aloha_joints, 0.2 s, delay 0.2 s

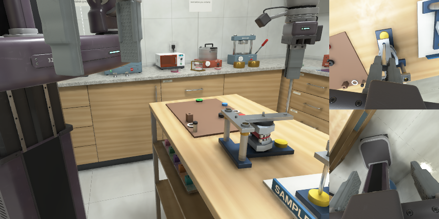R joints -8 8 4 138 0 31 8, 316 -152 1165, 0 0 -100, 0 -100 0, 94. L joints 12 39 25 67 0 48 -1, 538 293 1082, 1 0 -100, 20 -98 0, 13. Torso joints 874. Base. Camera 489 -351 1187, -42 85 -33, 90 44 -3
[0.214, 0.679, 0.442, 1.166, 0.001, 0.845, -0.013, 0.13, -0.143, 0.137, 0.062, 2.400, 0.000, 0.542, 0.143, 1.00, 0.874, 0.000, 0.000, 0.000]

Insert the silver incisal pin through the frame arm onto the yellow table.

[0.216, 0.697, 0.449, 1.160, 0.001, 0.826, -0.015, 0.00, -0.143, 0.137, 0.062, 2.401, 0.000, 0.542, 0.143, 1.00, 0.874, 0.000, 0.000, 0.000]
